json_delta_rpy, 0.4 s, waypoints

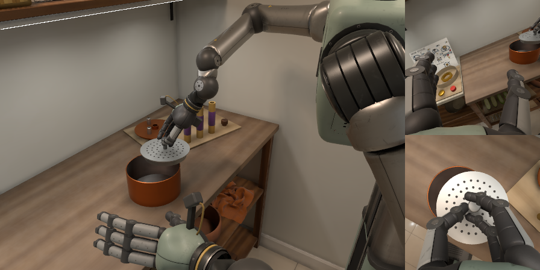R 576 -111 184, 56 14 -82, 31 -95 5, 18, tips 0 -15 144, 23 -4 142, 0 20 148, -23 -8 143. L 391 376 308, 91 -38 -16, -41 -82 -39, 126, tips 0 76 145, 23 -74 147, 0 -74 147, -23 -74 147. Base. Camera 151 740 722, 29 -83 -48, -94 -33 1

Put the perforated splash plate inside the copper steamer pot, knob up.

{"right": {"position": {"x": 20.9, "y": 54.4, "z": -16.3}, "rotation": {"roll": -1.2, "pitch": -0.7, "yaw": 0.0}, "grip": 0.02, "thumb": {"thumb_x": 0.0, "thumb_y": 11.8, "thumb_z": -4.7}, "index": {"index_x": 0.0, "index_y": -0.1, "index_z": -0.1}, "middle": {"middle_x": 0.0, "middle_y": -20.3, "middle_z": -7.5}, "ring": {"ring_x": 0.0, "ring_y": 0.7, "ring_z": -0.1}}, "left": {"position": {"x": 0.9, "y": 2.8, "z": -1.1}, "rotation": {"roll": -0.1, "pitch": 0.0, "yaw": 0.0}}, "base": {"forward": 0.1, "left": 0.0, "turn_left": 0.0}}
